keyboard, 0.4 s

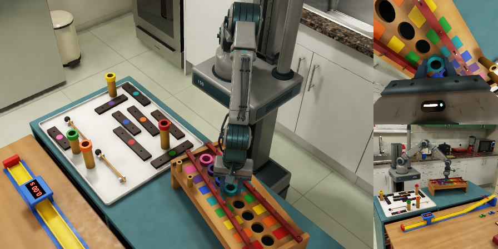R 132 1035 818, -1 100 0, -99 -1 14, 40. Base. Camera 1181, 0 68 73, 100 0 0

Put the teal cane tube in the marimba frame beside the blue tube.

> f7 z13
